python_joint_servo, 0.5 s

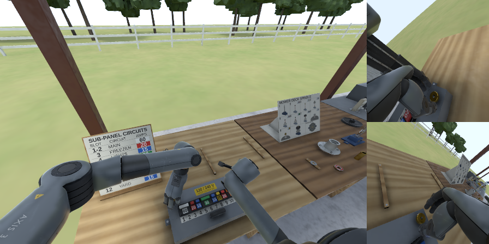R joints -22 24 -7 125 -13 -82 65, 399 -394 88, 0 0 -100, 61 -79 0, 38, tips 17 19 123, 26 74 125, 6 74 124, -13 40 67. L joints 73 10 -85 80 101 -101 -131, 395 -60 89, 0 0 -100, 81 -59 1, 37, tips 16 -20 123, 26 -74 125, 6 -74 124, -13 -41 66. Torso joints 798. Base. Camera 133 -26 707, 76 -24 -61, -30 -95 0
right.servo_j([-0.388, 0.413, -0.117, 2.174, -0.226, -1.435, 1.128])
right.gripper.move(0.038)
right.move_thumb(0.017, 0.019, 0.123)
right.move_index(0.026, 0.074, 0.125)
right.move_middle(0.006, 0.074, 0.124)
right.move_ring(-0.013, 0.040, 0.067)
left.servo_j([1.276, 0.180, -1.488, 1.400, 1.767, -1.759, -2.286])
left.gripper.move(0.037)
left.move_thumb(0.016, -0.020, 0.123)
left.move_index(0.026, -0.074, 0.125)
left.move_middle(0.006, -0.074, 0.124)
left.move_ring(-0.013, -0.041, 0.066)
torso.move(0.798)
base.move(0.000, 0.000, 0.000)

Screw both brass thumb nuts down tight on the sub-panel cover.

right.servo_j([-0.432, 0.460, -0.101, 2.205, -0.146, -1.340, 1.030])
right.move_thumb(0.016, 0.020, 0.123)
right.move_index(0.026, 0.074, 0.124)
left.servo_j([1.268, 0.205, -1.472, 1.393, 1.809, -1.712, -2.189])
left.move_thumb(0.016, -0.019, 0.123)
left.move_middle(0.006, -0.074, 0.125)
